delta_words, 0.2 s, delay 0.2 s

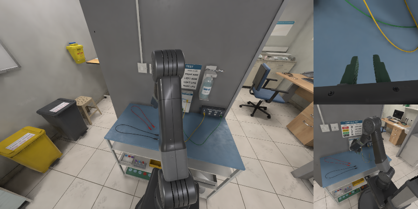R 117 598 626, 29 95 15, 46 0 -89, 27. Base. Camera 737, 0 60 80, 100 0 0

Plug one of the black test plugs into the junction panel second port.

R left 75 down 38 near 59 tipaway 1 cw 21 tipright 5
